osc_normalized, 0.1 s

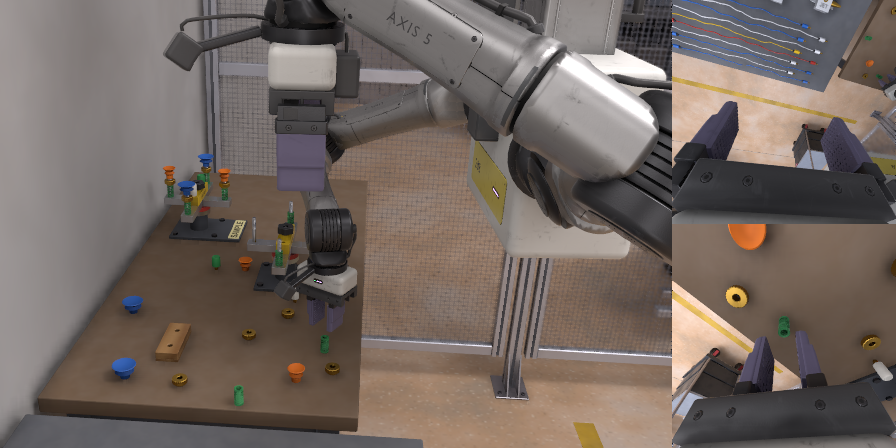R 332 -60 919, 0 0 -100, 82 -58 0, 28. L 380 440 1387, 0 0 -100, 0 -100 0, 94. Base. Camera 379 1058 1592, -5 -92 -40, -100 4 4

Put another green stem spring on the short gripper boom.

[-0.002, 0.002, -0.004, 0.000, 0.000, 0.000, 0.41, 0.000, 0.000, 0.000, 0.000, 0.000, 0.000, -1.00, 0.000, 0.000, 0.000]
